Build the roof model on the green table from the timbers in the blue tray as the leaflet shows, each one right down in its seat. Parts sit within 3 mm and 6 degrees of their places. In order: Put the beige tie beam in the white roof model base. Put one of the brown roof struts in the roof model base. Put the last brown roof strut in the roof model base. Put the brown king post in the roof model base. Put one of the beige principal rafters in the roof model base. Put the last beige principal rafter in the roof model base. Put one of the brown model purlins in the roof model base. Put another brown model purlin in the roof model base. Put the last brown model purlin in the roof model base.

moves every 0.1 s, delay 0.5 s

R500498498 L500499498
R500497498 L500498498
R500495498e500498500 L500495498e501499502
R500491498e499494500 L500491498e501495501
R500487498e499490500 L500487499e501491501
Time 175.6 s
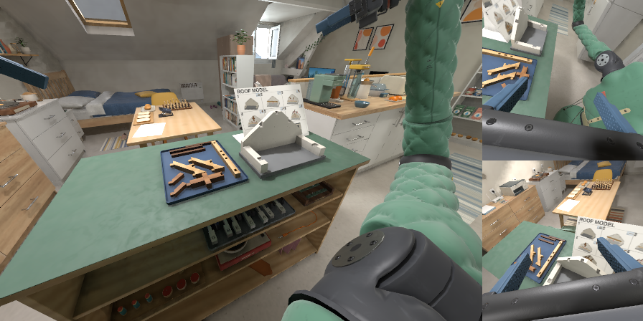C532 R558483398423543547551496586110e647573353 L430507304581553525535492407110e330584256

R499483498e499486500 L499484498e501488501
R499480498e500483500 L499481498e501485501
R500477498e500479500 L500477498e501481502
R500473498e501476499 L500474498e501477503
R500472498e502474499 L500473498e501477504
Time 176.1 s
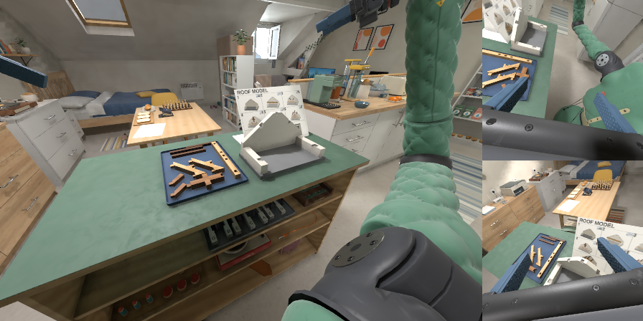C532 R558483398423543547551497586110e647574352 L430507304581553525535492407110e330584256

R500475498e501477499 L500476499e502480503
R500478498e500480500 L500478499e502482502
R499476498e500479500 L500477499e502481501
R499475498e499478500 L499476498e501480501
R500474498e500477500 L499475497e501478501
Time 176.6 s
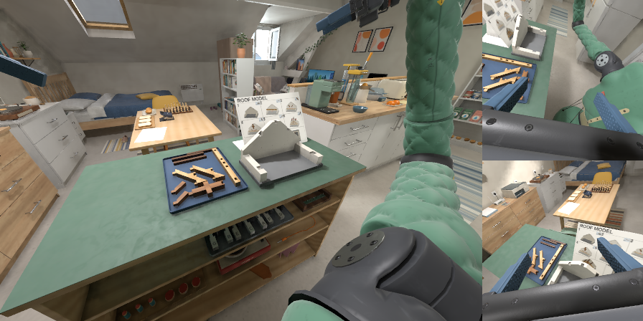C532 R558481398423543547550497586110e648571352 L430505304581553525535492407110e330582256

R500477498e500480500 L500477497e501481501
R500476498e500479500 L500477498e502480502
R500475498e499478500 L500476499e502480502
R500473498e500476500 L499474499e501478502
R500476497e500478500 L500476498e501480502
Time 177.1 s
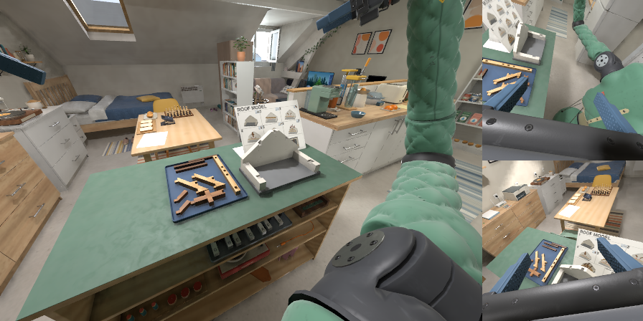C532 R558482398423543547551497586110e648572352 L430505304581553525535492407110e330584256

R499478497e500480500 L500478498e501482502
R499479498e499482500 L500480498e502483501
R500477498e499480500 L499478498e502482501
R500475498e500477500 L499475498e502479502
R500473498e500476500 L500474498e501478502
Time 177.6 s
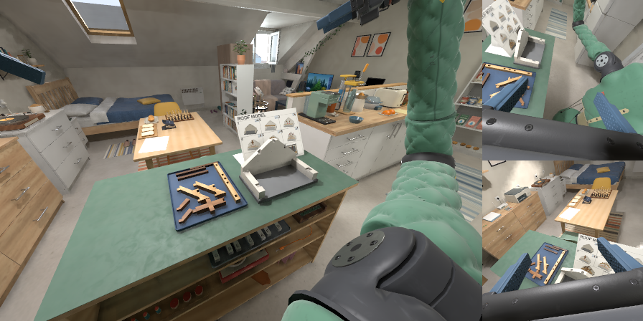C532 R558481398423543547550497586110e648571352 L430505304581553525535492407110e330582256

R500475498e500478500 L500476498e501480502
R500476498e500479500 L500477498e501481502
R499478498e500480500 L500478498e502482502
R499477498e500479500 L500477498e502481502
R500475498e500478500 L500476498e501480501
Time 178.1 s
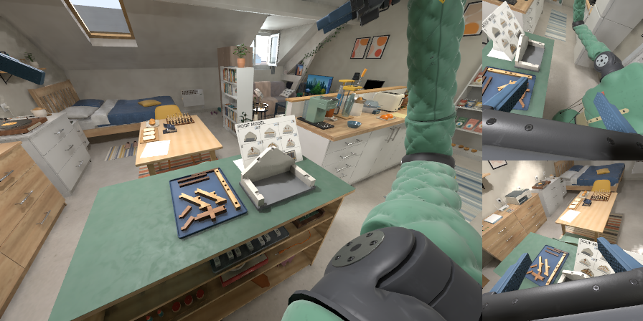C532 R558482398423543547551497586110e648572352 L430505304581553525535492407110e330584256

R500475497e500478500 L500476497e501480501
R500476497e500478500 L499477497e502480502
R499476497e500478500 L499476498e502480502
R500475498e500478500 L500476498e502479502
R500474498e500477500 L500475498e502478502
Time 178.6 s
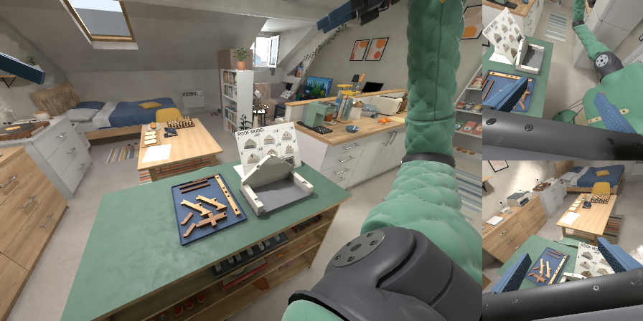C532 R558482398423543547551497586110e648572352 L430505304581553525535492407110e330584256

R500474498e500476500 L500474498e502478502
R499475497e500477500 L499475498e501479502
R499476497e500478500 L499476498e501480502
R500477497e500479500 L500478498e502482502
R500477498e500479500 L500478498e502481502
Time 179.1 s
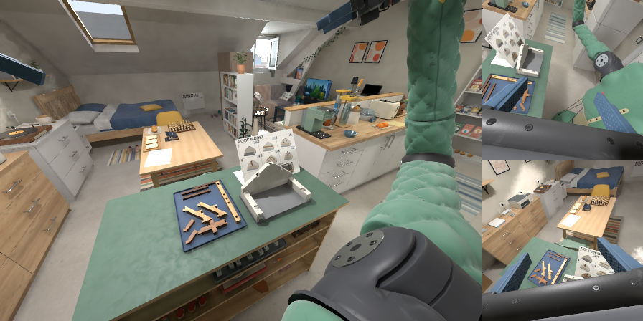C532 R558482398423543547551497586110e648573352 L430505304581553525535492407110e330584255

R500478498e499480501 L500478498e502482501
R500481498e497485502 L500482497e502485500
R500485497e498488502 L500486497e502489501
R499488497e499491501 L499489498e502492501
R499493498 L499493498
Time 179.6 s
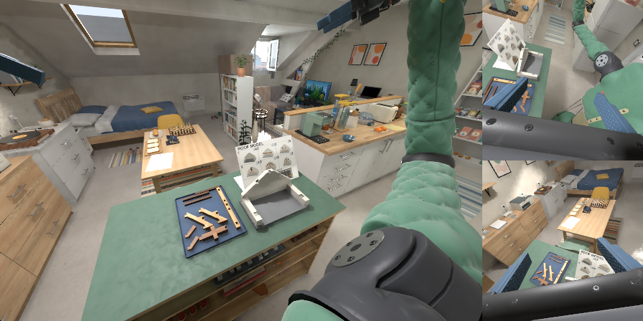C532 R558482398423543547551497586110e648571352 L430505304581553525535492407110e330582255

hold
hold
hold
hold
hold
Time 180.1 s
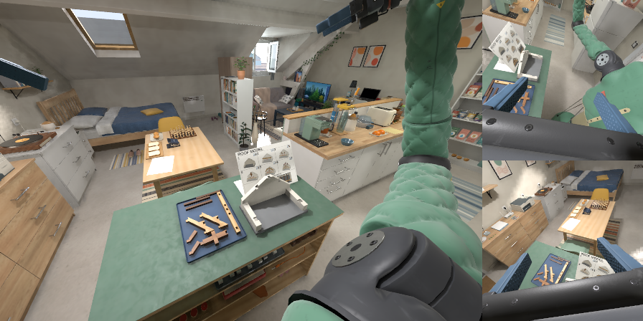C532 R558483398423543547550497586110e647574352 L430507304581553525535492407110e330585255

B500502500
B502509500
B504521500
B507535499
B509546499
B511556499
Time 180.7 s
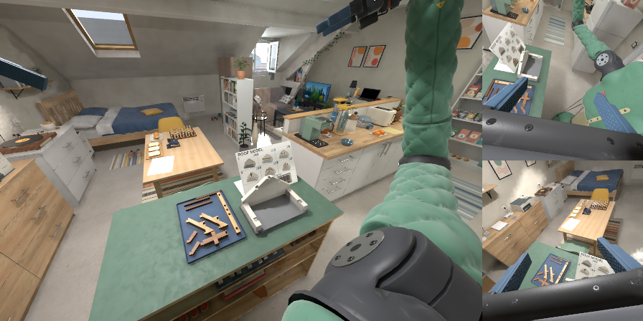C532 R558483398423543547551497586110e647573352 L430507304581553525535492407110e330584255

B512561500
B513565500
B513566500
B513563500
B512559500
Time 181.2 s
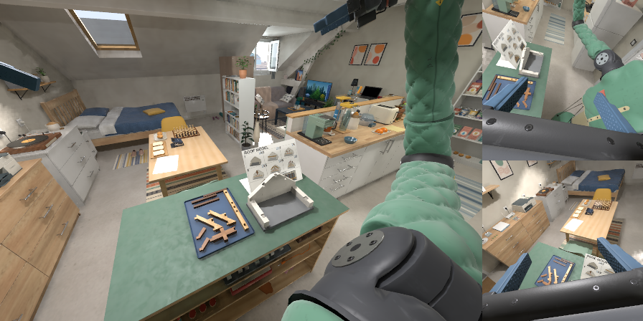C532 R556483397423543547550497586110e648572352 L428507303581553525535492407110e329585253

B510551500
B508541500
B505528500
B503516500
hold
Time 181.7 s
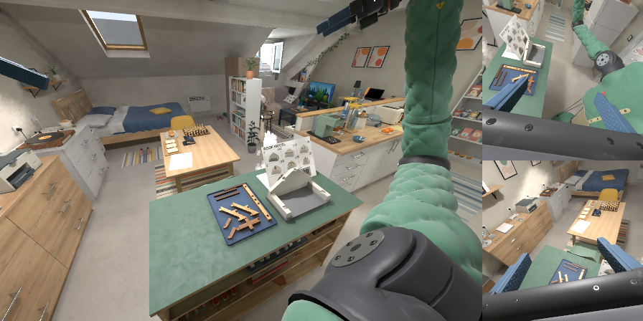C532 R558483398423543547550497586110e651574354 L431507304581553525535492407110e333584256

hold
hold
hold
hold
hold
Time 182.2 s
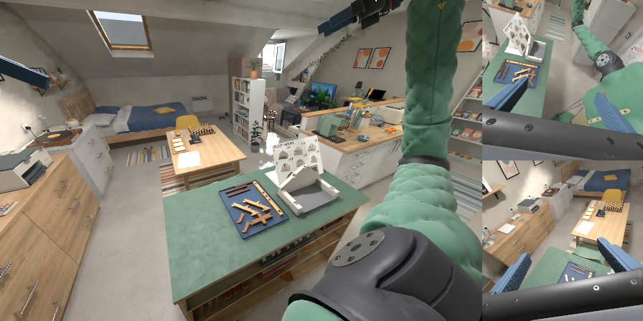C532 R559483398423543547551496586110e649574353 L431507304581553526535492407110e332584257

hold
hold
hold
hold
R493506510500500500460 L500499498
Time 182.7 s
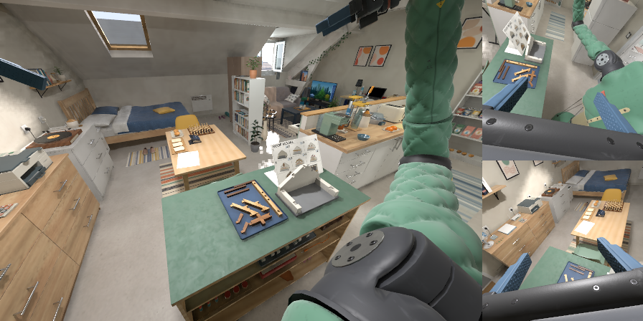C532 R557483397423543547551497586110e647573352 L430507304581553525535492407110e329584254

R483515521500500500460
R478528528500501499460
R480538528499502499460
R484547526498504498460
R488550522497505498460
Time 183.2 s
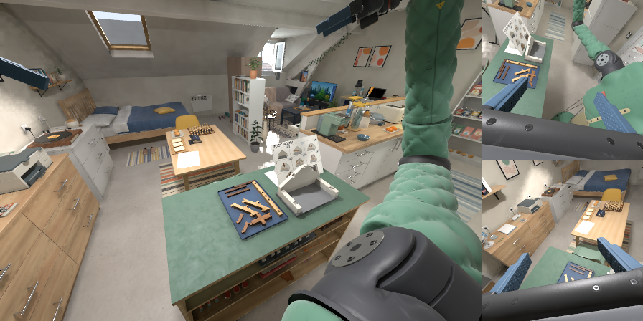C532 R558484398423543547551497586110e647574352 L430507304581553525535492407110e330584255

R490553518497505497500
R491553514496506497500
R492553512496506497500
R492555511496506497500
R493554510497506496500e496531488
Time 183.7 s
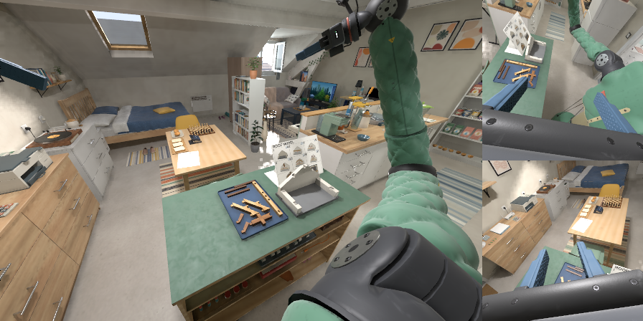C532 R549502413426546549554497584038e645583353 L430507304581553525535492407110e330584255

R494555510496506496500e498529486
R495555509496506497500
R495555507496506497500
R496556507496506496500
R496554506496506496500
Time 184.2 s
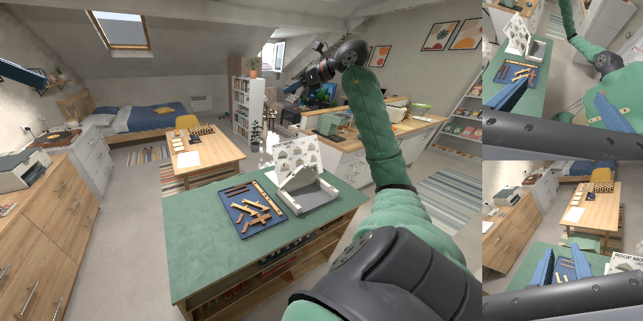C532 R545530421433553552562500579029e639603351 L430507304581553525535492407110e330584254

R496556505496506497500
R497555505497506497500
R497556505497506497500
R497556504496506496500
R498556503496506497500
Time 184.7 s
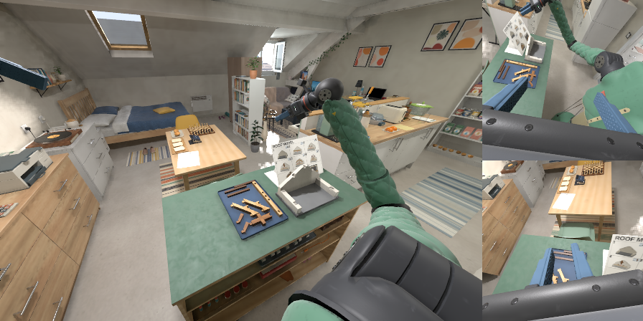C532 R543560426442560555570502572029e638619342 L430507304581553525535492407110e330584255

R498557503496506497500
R498556503496506497500
R498555502496506496500
R499556502496506496500
R499555502497506497500
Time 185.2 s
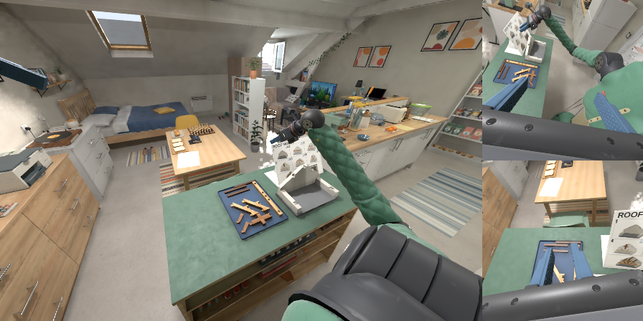C532 R541589430452567556577502564029e637632332 L430507304581553525535492407110e330584255

R499555501497506497500e491518486
R500557500496506497500e490518487
R500556500496506497500e490516489
R500556500496506497500e490515490
R500558499497505497500e489516489
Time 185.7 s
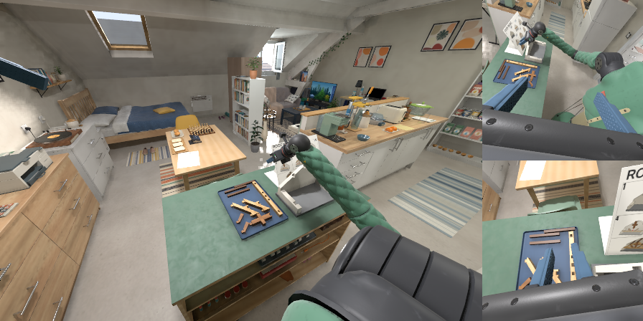C532 R540619432461573556583502555029e636641322 L430507304581553525535492407110e330584255

R500556499497504497500e489517488
R500552498498503498500e489516488
R500545498
R500529497
R501510498
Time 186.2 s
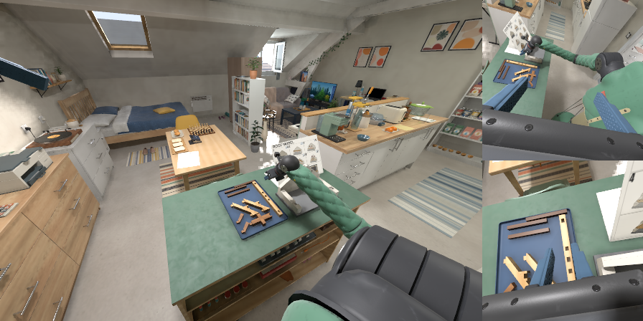C532 R540649433471579554589501546029e632650313 L430507304581553525535492407110e330584255

hold
hold
hold
hold
R499497498
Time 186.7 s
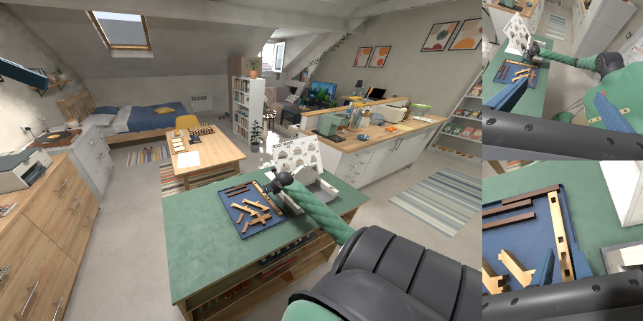C532 R540671433475581553590500543029e629657306 L430507304581553525535492407110e330584255

R499496498
R499496498
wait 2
R500500499
R497511502
R494522506500501500500
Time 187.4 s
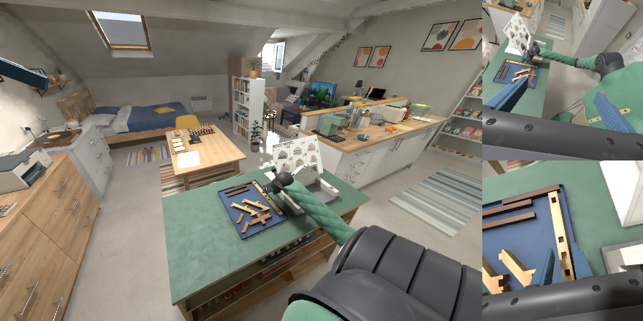C532 R540671433475581553590500543029e629657306 L430507304581553525535492407110e330584255

R493527507
R494523507
R496516505
R498509502
R500504500
hold
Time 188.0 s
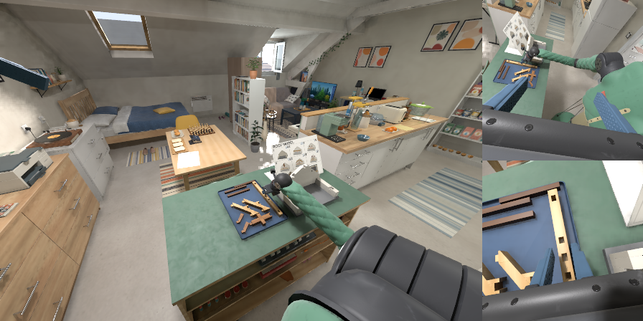C532 R539677435475581553591500543029e626659306 L430507304581553525535492407110e330584255

hold
R500498499500500500471
hold
hold
hold
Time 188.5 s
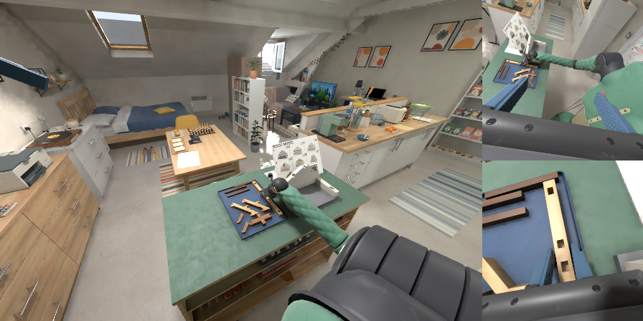C532 R537684437475581553591500542029e624660306 L431507304581553525535492407110e330584255

hold
hold
R500486498 L511506508500500500460
R501473498500499500500 L522514519500500500460
R508462497500496500500 L531523527500499501460
R515459494500492500500 L532529528499497501460
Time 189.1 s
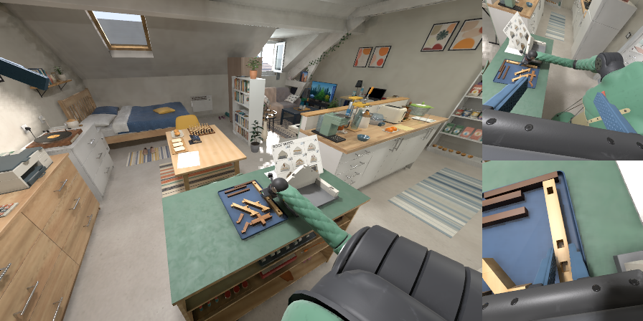C532 R537684437475581553591500542022e624660306 L430507304581553525535492407110e330584255

R520463491500487500500e527474505 L532535527499495502467
R520472490500482500500e527473503 L529538525498494503500
R521478490500480500500 L527541523498493504500
R523480490500480500500 L527544524497492504500e512517511
R524483490500480500500 L525545524498491504500e513518510
R524484490500480500500 L524546523497492504500
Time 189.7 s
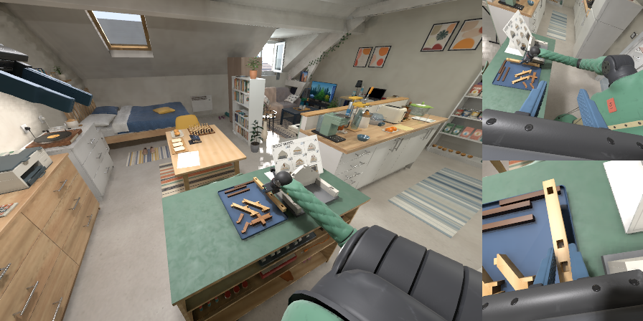C532 R541672436472581552588500547022e630654308 L442516314580554526536491407042e335587262

R525485490500480500500 L524546521497492504500
R525486489500480500500 L523547520498492504500
R526487489500480500500 L522547519498492504500
R526488489500480500500e508488503 L521547518497492505500
R527488490500480500500e507489504 L521549518497491505500
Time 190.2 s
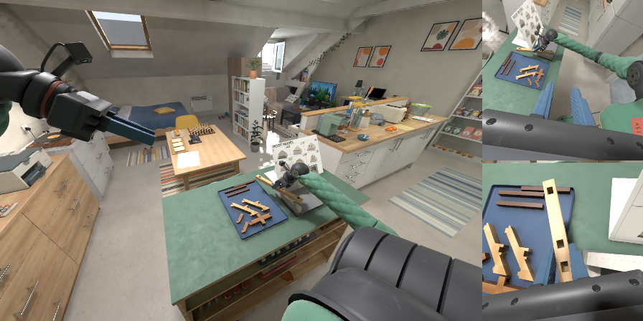C532 R551661431457581540568500574022e644641306 L456537328573560533548490413029e340594267

R527490490499480500500e506488506 L520548518498491504500
R528490490499480500500 L520549517498492504500
R528491489500480500500 L520549517497492504500
R529491489500480499500 L520551516497492504500
R529492490500481499500 L519549516498492504500
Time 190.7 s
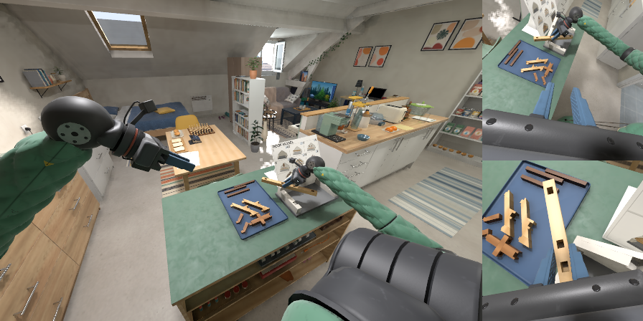C532 R564655426446581522537500593022e652632303 L468562339563567539560490420029e345602271

R529492491500480500500 L518549515498492505500
R530494491500480500500 L517549515497492505500
R531494492500480499500 L517550515497492504500
R532497493499481499500 L517551515497492504500
R537503498499484499500 L517552514498492504500
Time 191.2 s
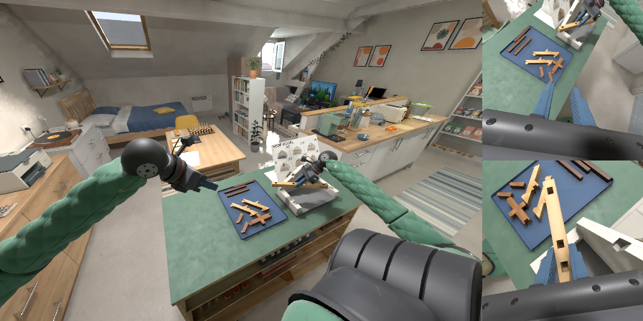C532 R580650421441581500499500600022e656624304 L480591350551574544572491431029e355614275

R539509503500489500500 L516551514498492504500
R527516506500494500500 L516551513497492504500
R510518506 L515550514497492505500
R500513504 L515553514498492504500
L514552513498493504500
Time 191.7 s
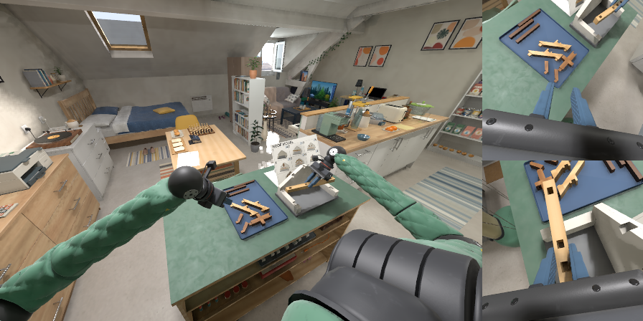C532 R594649418444581481468500595022e658619306 L488615357540579546581493441029e363622278

L514552512498493504500
L512550512498494503500
L511550511499496502500
L508545510
L505527506500499501500
